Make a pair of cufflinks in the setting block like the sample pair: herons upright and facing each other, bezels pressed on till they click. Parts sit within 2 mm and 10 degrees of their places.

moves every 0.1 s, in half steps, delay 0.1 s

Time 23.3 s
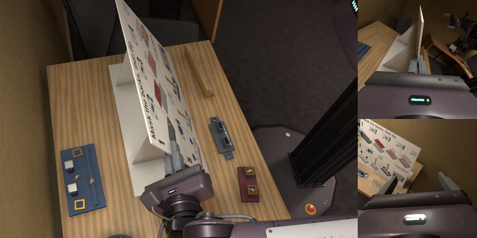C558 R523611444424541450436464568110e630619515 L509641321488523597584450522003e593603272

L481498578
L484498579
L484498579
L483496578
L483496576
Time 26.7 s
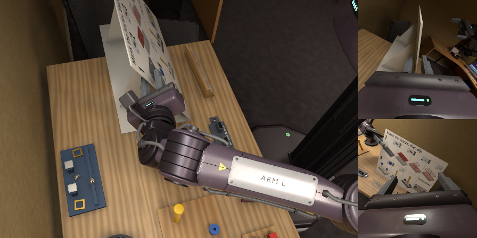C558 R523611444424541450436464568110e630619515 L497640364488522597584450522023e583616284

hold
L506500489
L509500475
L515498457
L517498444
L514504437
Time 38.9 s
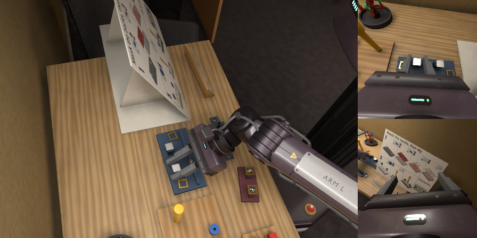C558 R523611444424541450436464568110e630619515 L511681323427564477470500595031e607622270

L506474500
L509478501
L511482500
L509486501
L506492500
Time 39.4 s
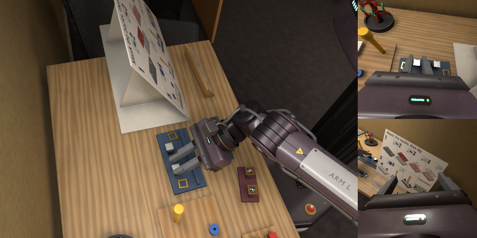C558 R523611444424541450436464568110e630619515 L512675323427564477470500595023e608622270

hold
hold
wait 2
L503506501500504500500
L503514501500506500500
L502512499500504500500
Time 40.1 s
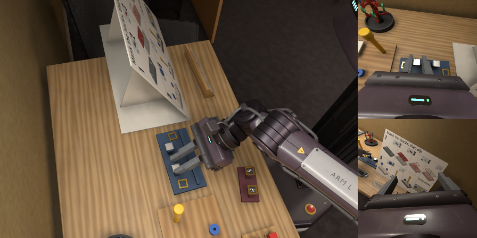C558 R523611444424541450436464568110e630619515 L512676324427565478472500596023e608621269

L502508499
L504504499
hold
L502500499
L502500499500500500497
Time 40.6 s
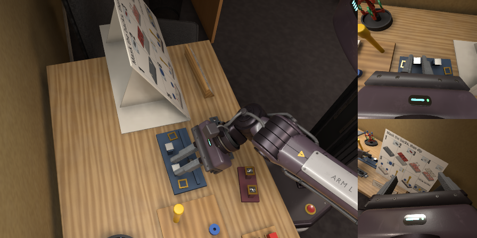C558 R523611444424541450436464568110e630619515 L512677324427565479473500596023e609621269

hold
hold
hold
L502500499500500500497
hold
L502500499500500500497
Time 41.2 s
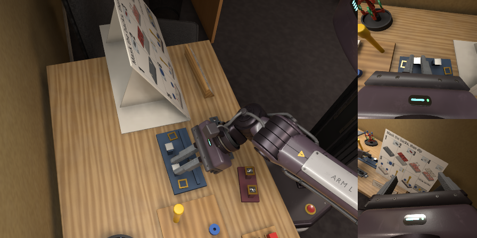C558 R523611444424541450436464568110e630619515 L513677324427564479473500596018e608621269

hold
L502500499500500500497
L502500499500500500497
hold
L502500499500500500497
hold
L502498499
L502490499
L502478499
L502468499
L503462501
L508458503
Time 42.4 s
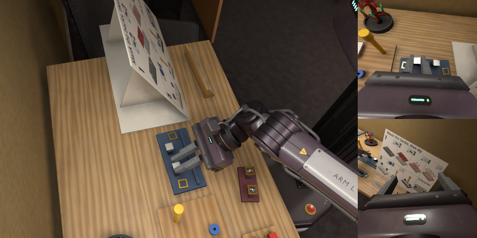C558 R523611444424541450436464568110e630619515 L513673324427565479473500596018e609622269

L516462509
L539474521
L558488533
L564494537500500500500
L560496539
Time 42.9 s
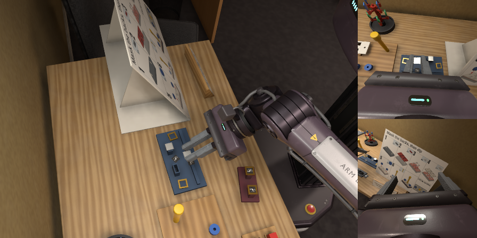C558 R523611444424541450436464568110e630619515 L522666329426565479473500596018e609631274

L556498538500500500500
L565502539e578610583
L581504541e584562544
L575508537e547514505
L552518529e503482475
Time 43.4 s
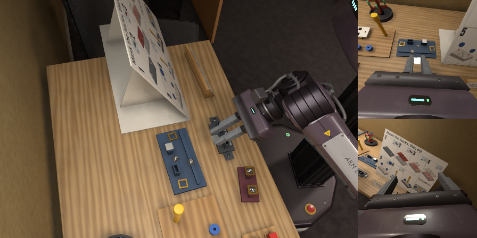C558 R523611445424541450436464568110e630619515 L538666339427565480473500596018e623653290

L528522517e480472467
L511522506e477474475
L504514500
hold
L504500499
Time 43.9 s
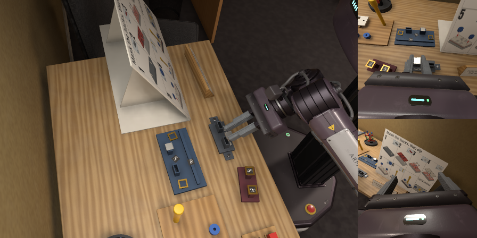C558 R523611444424541450436464568110e630619515 L545670344426565479473500596018e621647284

hold
hold
hold
hold
hold
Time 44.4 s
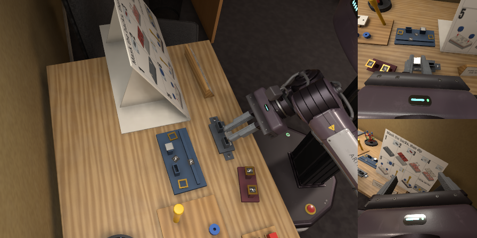C558 R523611445424541450436464568110e630619515 L545670344427565479473500596018e621647284

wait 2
L500504500
L500512500500502500500e475478486
L500520500e463468478
L501524497e460466481
L502524499e464472486
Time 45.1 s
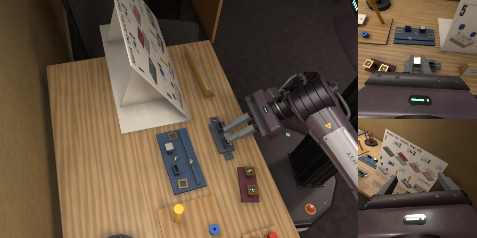C558 R523611445424541450436464568110e630619515 L545673344426564480474500597018e616643281

L502518499e470476490
L503510497
hold
hold
hold
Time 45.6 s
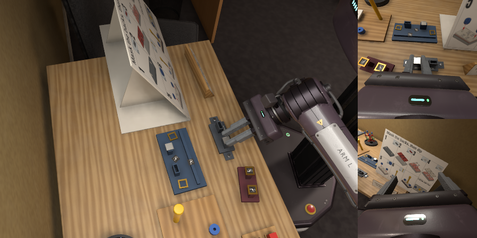C558 R523611445424541450436464568110e630619515 L545677344426565480474500597018e610638279

L502500499500500500508
hold
hold
hold
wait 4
L502490499
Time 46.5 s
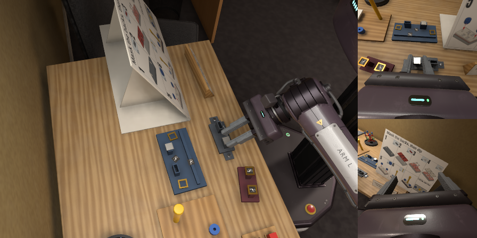C558 R523611445424541450436464568110e630619515 L545677344426565480474500597026e610638279

L502482499
L496470500
L484462498501500502497
L460470490501498502500
L437482486
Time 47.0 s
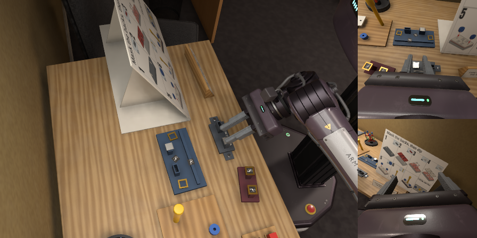C558 R524611444424541450436464568110e630619515 L542671343426565480474500596026e617643281

L414490484500498500500
L403492483500498500500
L401494483500498500500
L408496485501498502500
L430508487501498502500
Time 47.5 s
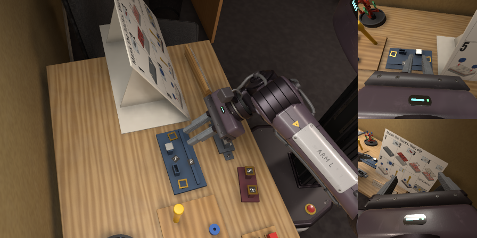C558 R523611445424541450436464568110e630619515 L517669340427565478471500596023e604638283

L454518488
L481520495
L497516497
L501508497
hold
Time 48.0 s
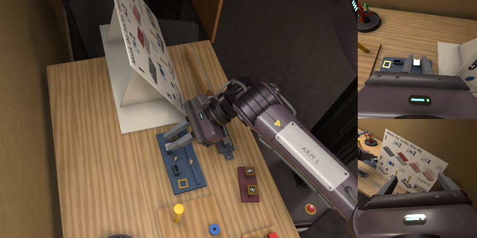C558 R523611444424541450436464568110e630619515 L508673338427564478471500596023e596627280

hold
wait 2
L504502499
L504506499
L502512499
L501514497498500501500
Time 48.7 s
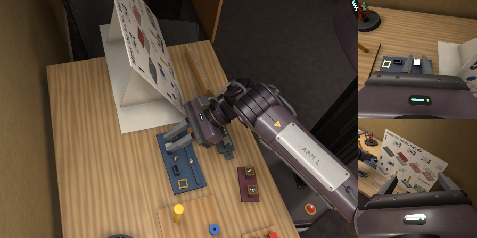C558 R523611445424541450436464568110e630619515 L508674338427564478471500596023e595626279

L501512497
L501508497
L504504499
hold
hold
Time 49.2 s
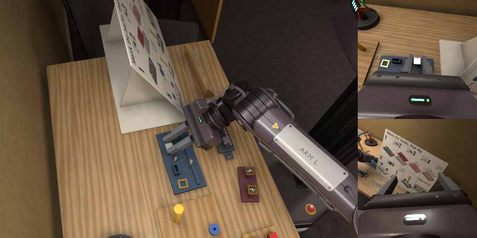C558 R523611445424541450436464568110e630619515 L508677338426564477471500596023e595624278

L502500499500500500497
hold
hold
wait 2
L501500497500500500497
hold
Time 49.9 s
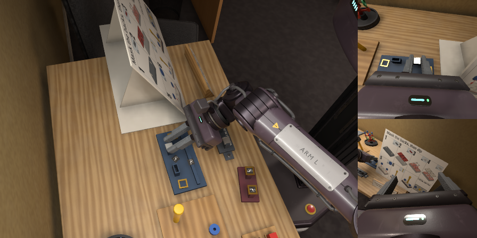C558 R523611445424541450436464568110e630619515 L508677338426564477471500596018e595624278

L501500497500500500497
hold
hold
L502500499500500500497
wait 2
L502490499
L502478499500500500497
L502466499
L503462501
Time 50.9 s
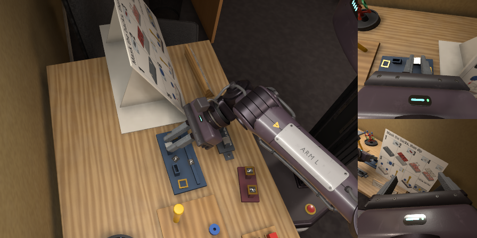C558 R523611444424541450436464568110e630619515 L508675338426564477471500596018e595625279

L508460503
L518462508
L540474519
L564486531500500500500e544588551
L583494540500502500500e565590556
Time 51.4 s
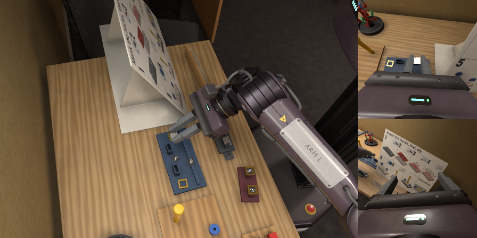C558 R523611444424541450436464568110e630619515 L512666340426564478471500596018e598637285

L593498545e567574551
L593496545e557552540
L588500543e546534529
L567512534500502500500e523514510
L545522521e502500495
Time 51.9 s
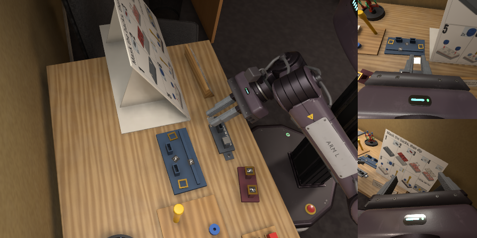C558 R524610445424541450436464568110e630619515 L536665352426564478472500596018e616655298

L523522510e490490487
L510518503
L502512499
hold
hold
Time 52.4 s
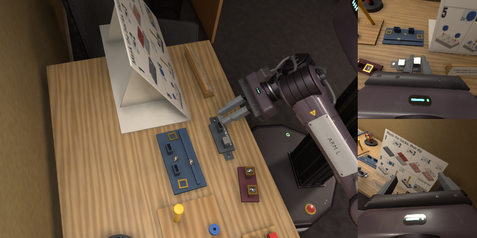C558 R523611445424541450436464568110e630619515 L542670355426564479473500596018e615654295

hold
hold
L504504499501500502500
L503510497
L501518497
L502524499e470474479
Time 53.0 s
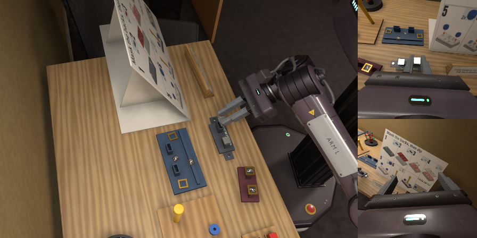C558 R523611445424541450436464568110e630619515 L542672355426563479473500596018e613652294

L502524499
L501518497
L503510497
hold
hold
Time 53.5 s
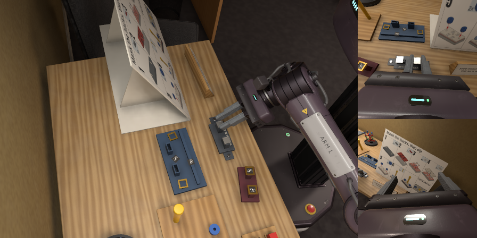C558 R523611445424541450436464568110e630619515 L542677355426563479473500596018e608648290

hold
L502498499500500500510
L502498499500500500508
hold
hold
hold
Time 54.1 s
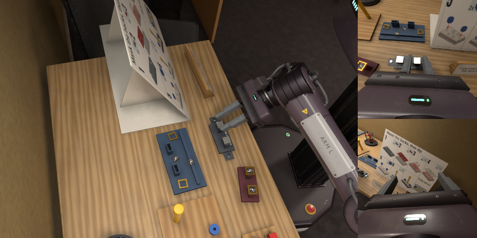C558 R523611445424541450436464568110e630619515 L542677355426564479473500596026e608648291

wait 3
L501492497
L501482497
L497470493
L490464485501500502495
L476474466
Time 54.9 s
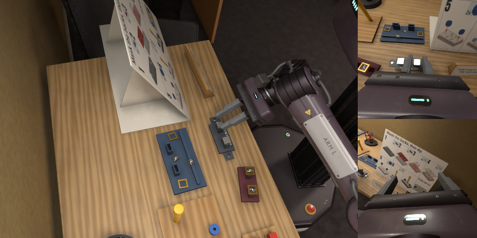C558 R523611445424541450436464568110e630619515 L541674355426564479473500596026e611650291

L462488446502500499500
L447498431501500497500
L440504425e462404425
L441508427499500498500e464380420
L449510432501500497500e486390437
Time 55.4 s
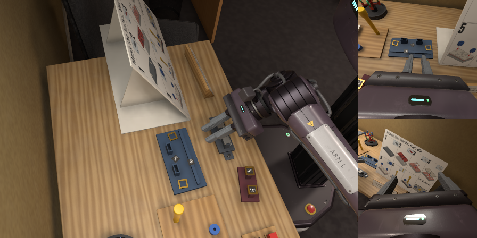C558 R523611444424541450436464568110e630619515 L529671341426564480473500596021e608637279

L465520449501500497500e496420458
L480530471
L492526486
L500518494
L502510499
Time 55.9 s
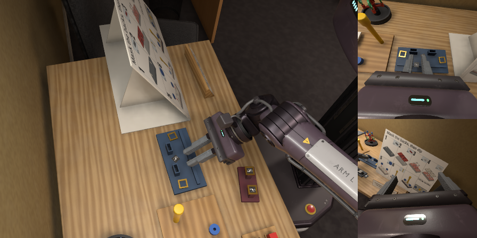C558 R523611444424541450436464568110e630619515 L520677329427565479473500596021e606618269

hold
hold
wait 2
L502504499500498500500
L502510499500496500500
L502514499
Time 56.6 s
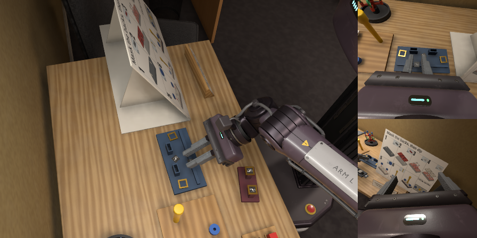C558 R523611444424541450436464568110e630619515 L520679329428566479472500596021e605618269

L502514499
L502508499
hold
hold
hold
L502498499500500500497
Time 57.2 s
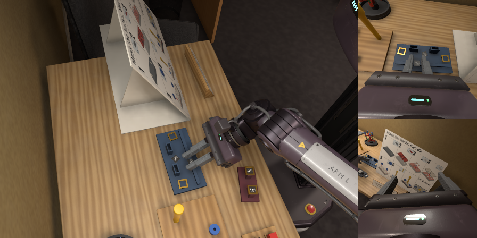C558 R523611444424541450436464568110e630619515 L520681329428566478471500596021e605618269

L502498499500500500496
hold
hold
hold
L502500499501500502497
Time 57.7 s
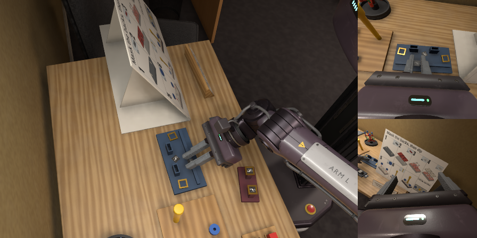C558 R523611444424541450436464568110e630619515 L520681329428566478471500596017e605618269

hold
hold
hold
hold
L502478499
L503458501
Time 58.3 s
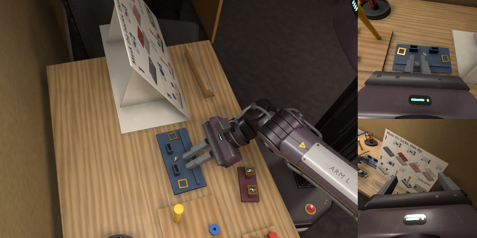C558 R523611444424541450436464568110e630619515 L520681329427565478471500596015e605617269

L507452502
L512460504500504500500
L511476506499522498500
L508490510499542498500
L509492512500556500500
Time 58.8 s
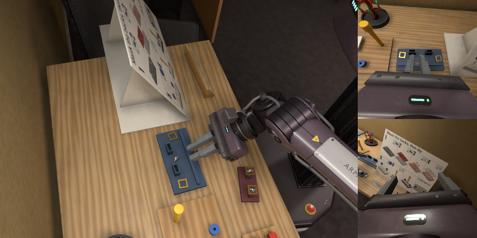C558 R523611445424541450436464568110e630619515 L522672331426566487482500598015e608618268

L514492514501566502500
L517492517501570502500
L518494519501570502500
L520498518503570501500
L524500516503570501500
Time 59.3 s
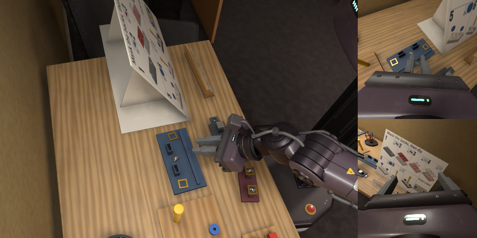C558 R524610444424541450436464568110e630619515 L526670335432566532543500590015e623604260

L527500515500570500500
L527498515500570500500
L525498514500566500500
L522500513500560500500
L521502509500548500500
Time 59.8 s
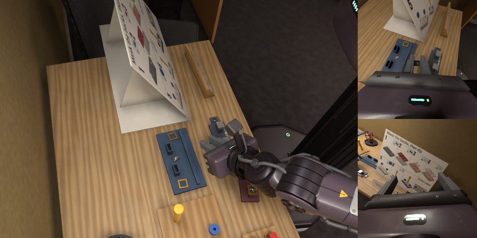C558 R523611444424541450436464568110e630619515 L532671339464566566588501547015e623602260

L517504506502534499500
L513510506500518500500
L508512503
hold
hold
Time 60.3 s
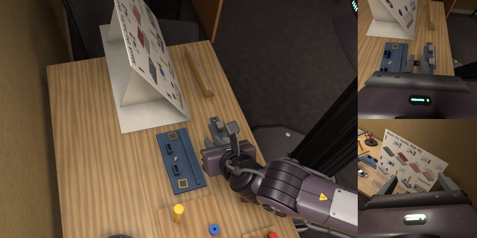C558 R523611444424541450436464568110e630619515 L535673340479566573596501527015e617604261

hold
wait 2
L516500509
L531502520
L541502529501498497500
L545502532
